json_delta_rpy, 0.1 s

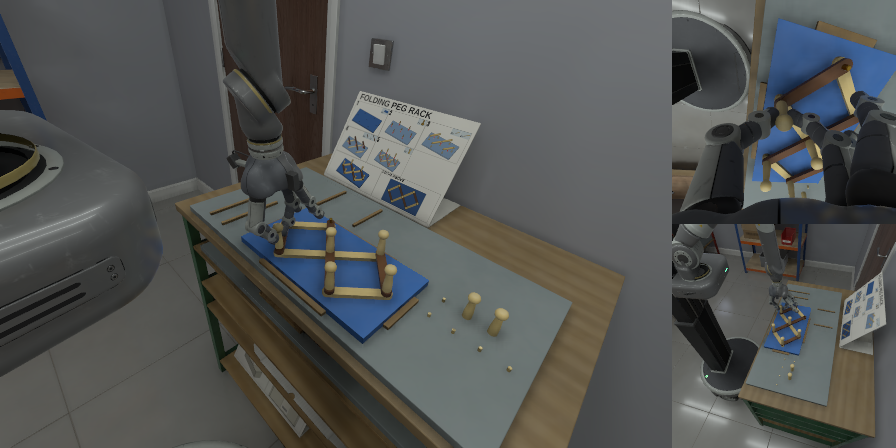R 454 98 98, 9 -2 -100, 100 3 9, 7, tips 0 -17 175, 30 95 176, 0 13 177, -30 102 174. Base. Camera 67 -306 493, 69 46 -56, 59 -80 6

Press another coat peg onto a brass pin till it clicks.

{"arm": {"position": {"x": 0.1, "y": 0.0, "z": -3.5}, "grip": 0.00}}
